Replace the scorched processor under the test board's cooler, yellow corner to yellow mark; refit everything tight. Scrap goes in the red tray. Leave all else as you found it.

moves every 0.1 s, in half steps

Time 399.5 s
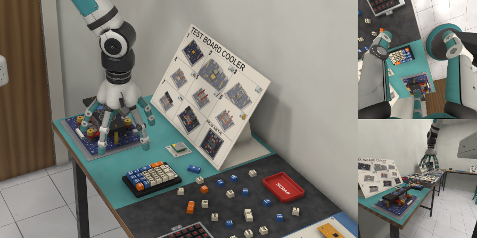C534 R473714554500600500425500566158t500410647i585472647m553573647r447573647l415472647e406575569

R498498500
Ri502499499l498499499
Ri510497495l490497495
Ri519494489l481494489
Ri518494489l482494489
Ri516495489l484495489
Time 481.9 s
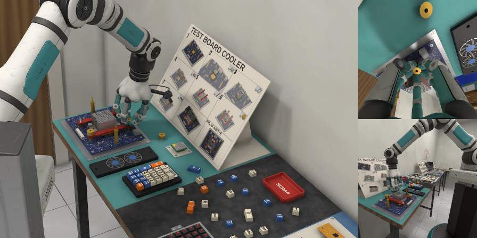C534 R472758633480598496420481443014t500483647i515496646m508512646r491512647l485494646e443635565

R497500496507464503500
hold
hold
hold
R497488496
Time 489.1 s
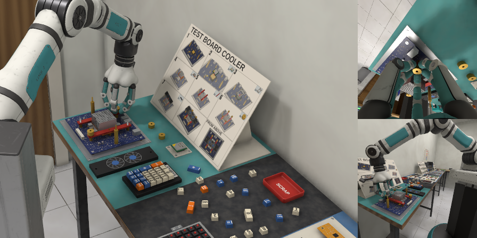C534 R462758650486598484538491408019t500482647i516495648m510514647r490513647l483495647e437647578

R500498498502494502500t500501499m497495499r500499499
R500498498505478503500t500502499i496501498m499499499r502498498l503501499
R502498498506456507500t500506497i488504495m495493496r506492495l510503495
R500498498511428512500t500512494i482505491m492488492r511487491l516506491
R500498498513406516500t500514492i479506488m490485489r513484488l520507488
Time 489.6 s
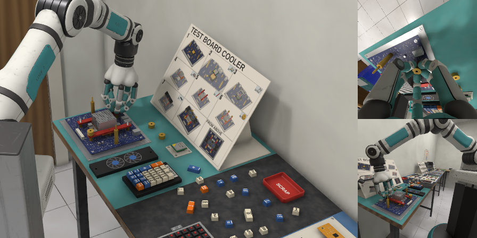C534 R462758650486598485572499431015t500484647i515495647m508513646r490512647l484495647e437647578

R499498496516396517500i480506488r513484488
R499498496516392517500
R499498496514392518500r512485489l519506488
R500498498514392518500t500514492m492486491
R499498496514394520500
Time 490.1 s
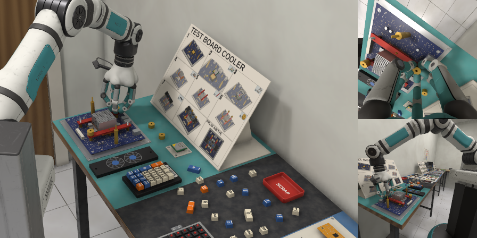C534 R462758650487598484596517523014t500483647i515495647m508512645r491511646l485495647e437647578

R499496496514394520500
R499496496514392518500m492487491r510487491
R499498496516392517500
R499498496514392520500
R499496496514394520500i478507486l517505490
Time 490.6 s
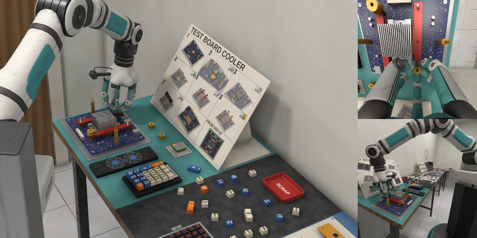C534 R462758650487598485539519590014t500483647i516495648m509512646r492511646l486496646e437646578

R499498496514394520500
R499498496514392518500
R499498494514392518500
R499498494514392518500m491485490r508486491l516503491
R499498496514394520500
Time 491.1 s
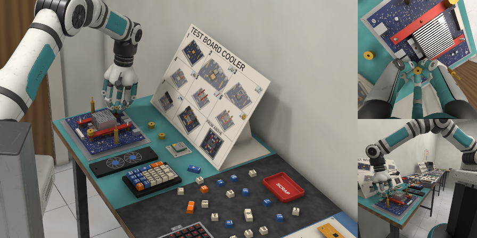C534 R462758650487598485436503577015t500484646i516494648m509513646r492512646l486496645e437646577

R499498496514394520500
R501498496514392518500i478508485
R501498496514392518500
R501498496514394518500m490483488r509485490l516502492
R501498496514398518500
